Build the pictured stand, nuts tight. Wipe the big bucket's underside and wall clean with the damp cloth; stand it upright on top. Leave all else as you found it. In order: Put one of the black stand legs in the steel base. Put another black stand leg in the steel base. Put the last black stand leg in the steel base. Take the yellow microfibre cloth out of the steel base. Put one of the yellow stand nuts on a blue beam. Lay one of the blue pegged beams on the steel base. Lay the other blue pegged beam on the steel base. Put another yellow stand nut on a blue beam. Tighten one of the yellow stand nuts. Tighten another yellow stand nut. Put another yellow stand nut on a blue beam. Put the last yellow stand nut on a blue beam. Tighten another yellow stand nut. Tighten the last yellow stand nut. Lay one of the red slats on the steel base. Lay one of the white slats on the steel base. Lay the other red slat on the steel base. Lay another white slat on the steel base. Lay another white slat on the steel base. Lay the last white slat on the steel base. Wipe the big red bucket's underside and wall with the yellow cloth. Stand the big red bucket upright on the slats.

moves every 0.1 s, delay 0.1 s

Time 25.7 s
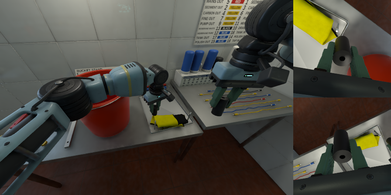C540 R556559305500600500400500507029e621528271 L508607342499600499413499450029e445550300 E500540

L499532513500495500500
L499518507
hold
L499500501
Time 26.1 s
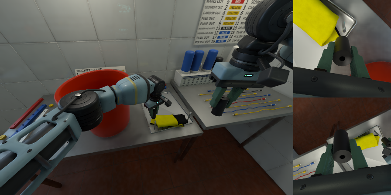C540 R556559305500600500400500507029e621528271 L508623349500600499418499442029e451558299 E500540

hold
L501500499
L505501492e497496500
L509503486501500500500
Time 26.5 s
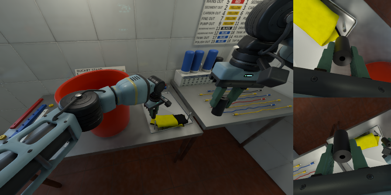C540 R556559305500600500400500507029e621528271 L508623349500600499418499442029e451559299 E500540

L507505489
L503509495
L501511499
L501510499
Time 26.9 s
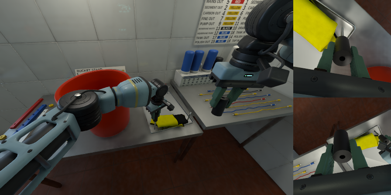C540 R556559305500600500400499507029e621528271 L511625345499600500418500442029e451559299 E500540

L500506500
hold
hold
L500517500
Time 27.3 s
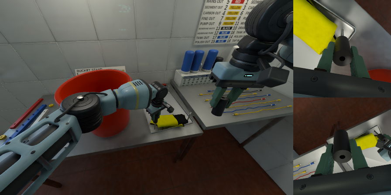C540 R556559305500600500400500507029e621528271 L511629345500600500418500442029e451560299 E500540

L500535500
L500542501
L500539501
L500532500
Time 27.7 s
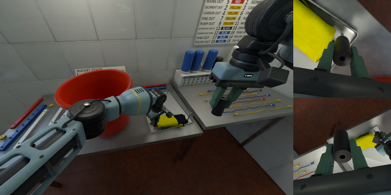C540 R556559305500600500400500507029e621528271 L511641345500600500418499442029e454567297 E500540

L500521500500500500515
L500510500
hold
hold
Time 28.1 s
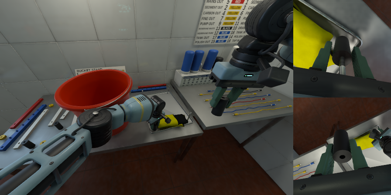C540 R556559305500600500400500507029e621528271 L511651345499600500418499442044e458574294 E500540

L500496500
L500480501e492485506
L500462501500500500508e487475509
L499451500e485471509
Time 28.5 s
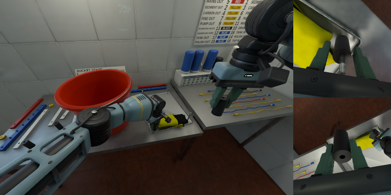C540 R556559305500600500400499507029e621528271 L511649344500600500418499442044e456571296 E500540

L499447498e485470507
L493449494e478470507
L485453489
L473466480
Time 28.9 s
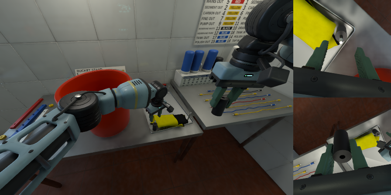C540 R556559305499600500400499507029e621528271 L510625344500600500418500442052e448558300 E500540

L462478473
L457490469
L456496468500499500500e444493493
L456500468e448494490
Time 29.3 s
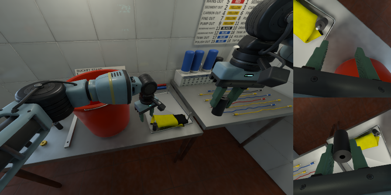C540 R556559305499600500400499507029e621528271 L495614333500600500418500442052e426551300 E500540

L456501467e449496486
L455502467e451499483
L455501468e452498480
L454502467e452499476
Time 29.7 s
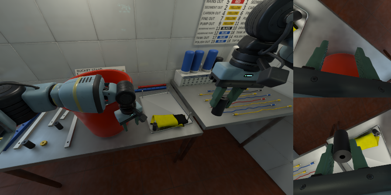C540 R556559306499600500400499507029e621528271 L476613319500600501419501442052e403549294 E500540

L455501467e455500473
L455501467e456500469
L455502467e457501465
L455501468e458501460
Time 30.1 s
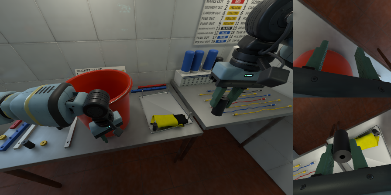C540 R556559305499600500400499507029e621528271 L459613306500600501419501442052e383548282 E500540

L455501468e461501456
L455502468
L455501469
L452500473
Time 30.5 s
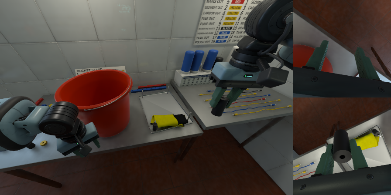C540 R556559305499600500400499507029e621528271 L437614290500600501419501442052e365549263 E500540

L449500479
L447500488
L445500497
L446500506
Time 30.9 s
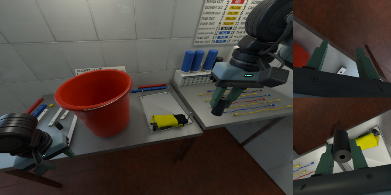C540 R556559305499600500400499507029e621528271 L418614281500600500419501442052e354551234 E500540

L447500513
L449500518
L450500521500499501500
L449500522
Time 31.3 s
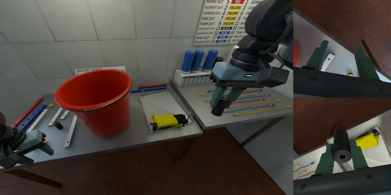C540 R556559305499600500400499507029e621528271 L394614284501600500419500441052e352552219 E500540

L450500522
L450499523
L453500521
L472500512
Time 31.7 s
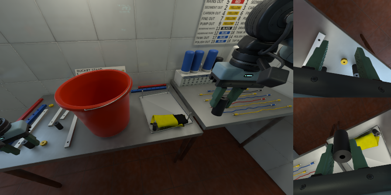C540 R556559305500600500400499507029e621528271 L369614294500600500419500441052e352551220 E500540

hold
hold
L501500501
hold
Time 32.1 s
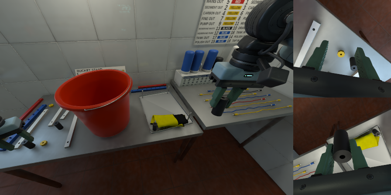C540 R556559305500600500400500507029e621528271 L362614297500600500419500441052e352551222 E500540

L497500502
L479500510
L460500518
L451500521
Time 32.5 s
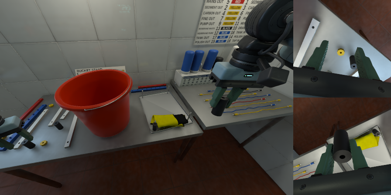C540 R556559306500600500400499507029e621528271 L358613300500600500419500441052e352551223 E500540

L449501522
L451507521
L453514520
L460527517
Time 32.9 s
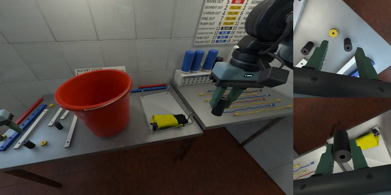C540 R556559305500600500400500507029e621528271 L336615309501600500419500441052e354552235 E500540

L468538514
L481539508e510511525
L492533503
L497518501
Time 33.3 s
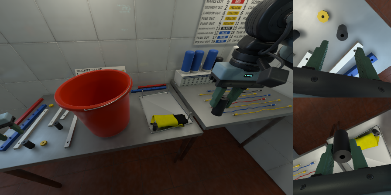C540 R556559305500600500400500507029e621528271 L323629314501600499419500441052e358557248 E500540

hold
hold
hold
L502514499
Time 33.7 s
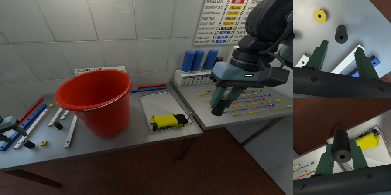C540 R556559305500600500400499507029e621528271 L322633314500600500419500441052e359558250 E500540

L504527498
L503530498
L502527499
L502524500
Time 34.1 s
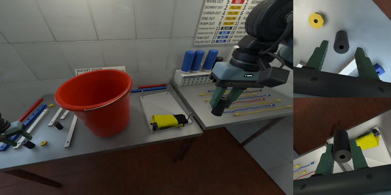C540 R556559305500600500400500507029e621528271 L323644314500600500419500441052e360562251 E500540

L500521500
L500513500
hold
hold
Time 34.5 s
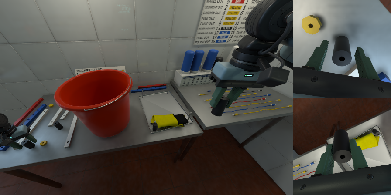C540 R556559305500600500400500507029e621528271 L323651314500600500419500441052e362567254 E500540

L500500500500500500469
L500500500
hold
hold
hold
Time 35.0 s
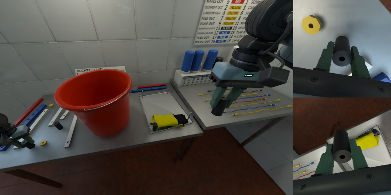C540 R556559305500600500400500507029e621528271 L323651314500600500419500441029e362567254 E500540

hold
L500497500
L500482500500500500490
L500466501501500500500
L500455501504499500500
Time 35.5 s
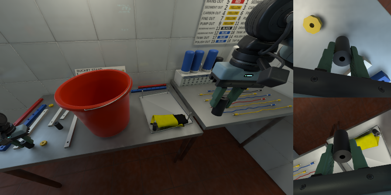C540 R556559305500600500400500507029e621528271 L323650313500600500419500441028e361565253 E500540

L500451501505499499500
L500450501505500499500
L500451502506501500500
L500450502506500500500
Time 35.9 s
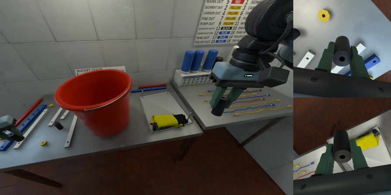C540 R556559305500600500400499507029e621528271 L323630314500600506420503440028e356556243 E500540

L500450501506500500500
L500450501506500500500
L500451502506500500500
L500451502506500499500e498490494
